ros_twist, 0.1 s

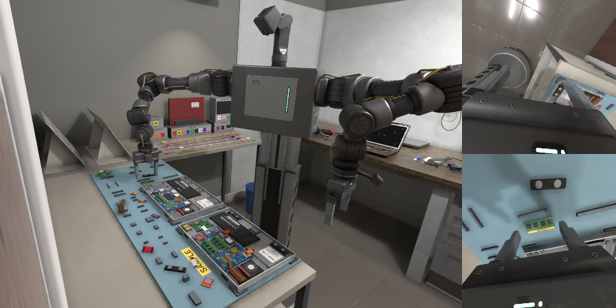R 312 -518 50, 0 0 -100, -89 45 0, 78. L 397 338 159, 0 0 -100, 97 -26 0, 110. Base. Camera 1182 363 570, -85 -42 -32, -46 89 5

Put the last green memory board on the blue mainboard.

right_twist: {linear: {x: -0.006, y: 0.006, z: -0.032}, angular: {x: 0.00, y: 0.00, z: 0.00}}
right_gripper: {position: 0.078}
left_twist: {linear: {x: 0.000, y: 0.000, z: 0.000}, angular: {x: 0.00, y: 0.00, z: 0.00}}
left_gripper: {position: 0.110}
cmd_vel: {linear: {x: 0.000, y: 0.000}, angular: {z: 0.00}}
